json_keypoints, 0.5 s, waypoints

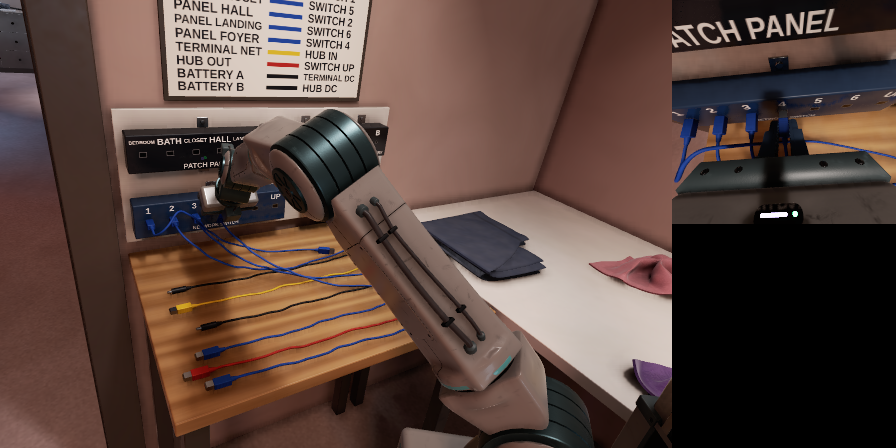R 584 -515 110, 38 -57 -73, -83 -56 0, 14. Base. Camera 300 335 555, 2 -89 -45, -99 -8 11
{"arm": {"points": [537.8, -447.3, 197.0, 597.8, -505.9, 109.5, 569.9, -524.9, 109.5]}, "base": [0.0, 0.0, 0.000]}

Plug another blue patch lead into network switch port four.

{"arm": {"points": [545.3, -457.2, 197.1, 599.6, -520.2, 110.0, 583.0, -531.5, 110.1]}, "base": [0.2, 0.0, 0.000]}
